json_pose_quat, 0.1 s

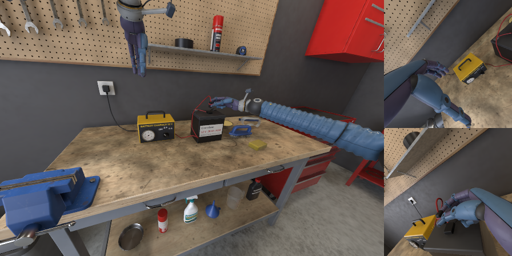R 802 -412 222, 16 97 -20, 98 -14 12, 19, tips 15 25 144, 24 61 143, 7 59 143, -9 36 58. L 681 -45 375, 0 0 -100, -100 0 0, 116, tips 15 27 139, 23 -111 142, 6 -111 142, -10 -112 137. Camera 162 -37 390, 85 -34 -40, -35 -94 6
{"right": {"position": [0.802, -0.412, 0.222], "rotation": [0.379, -0.559, -0.534, -0.508], "gripper": 0.019, "thumb": [0.015, 0.025, 0.144], "index": [0.024, 0.061, 0.143], "middle": [0.007, 0.059, 0.143], "ring": [-0.009, 0.036, 0.058]}, "left": {"position": [0.681, -0.045, 0.375], "rotation": [0.000, 0.708, -0.707, -0.001], "gripper": 0.116, "thumb": [0.015, 0.027, 0.139], "index": [0.023, -0.111, 0.142], "middle": [0.006, -0.111, 0.142], "ring": [-0.010, -0.112, 0.137]}}

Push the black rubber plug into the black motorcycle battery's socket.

{"right": {"position": [0.802, -0.410, 0.218], "rotation": [0.373, -0.573, -0.509, -0.523], "gripper": 0.005, "thumb": [0.017, 0.049, 0.143], "index": [0.022, 0.048, 0.138], "middle": [0.006, 0.047, 0.137]}, "left": {"rotation": [0.001, 0.707, -0.707, -0.001]}}
